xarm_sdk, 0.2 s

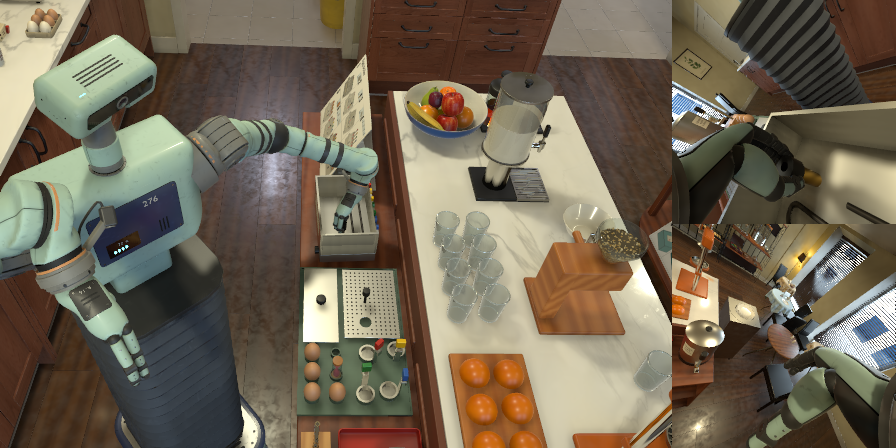R 430 -180 737, 0 0 -100, 100 0 0, 81, tips 13 -10 103, 18 89 104, 3 90 105. L 56 590 107, 1 0 -100, -35 94 0, 20, tips 14 -22 104, 18 -55 105, 4 -54 105. Base. Camera 880 -260 1420, -47 47 -74, 66 75 5
right.set_servo_cartesian([430.0, -180.2, 736.6, 179.9, 0.0, 90.0])
right.set_gripper_position(850)
right.move_thumb(12.6, -10.3, 103.3)
right.move_index(17.8, 89.0, 104.3)
right.move_middle(3.4, 89.6, 105.3)
left.set_servo_cartesian([56.1, 589.8, 106.6, -179.9, 0.7, -159.3])
left.set_gripper_position(208)
left.move_thumb(13.9, -22.4, 104.4)
left.move_index(18.5, -55.0, 105.1)
left.move_middle(3.8, -54.2, 105.2)
base.move(0.0, 0.0, 0.0)

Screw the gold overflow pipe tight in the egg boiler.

right.set_servo_cartesian([430.6, -181.0, 736.4, 179.9, -0.1, 90.0])
left.set_servo_cartesian([56.9, 588.9, 107.0, -179.8, 0.2, -185.3])
left.set_gripper_position(50)
left.move_thumb(14.9, -42.0, 98.2)
left.move_index(17.4, -43.8, 101.5)
left.move_middle(3.7, -48.8, 103.1)
base.move(0.1, 0.0, 0.0)
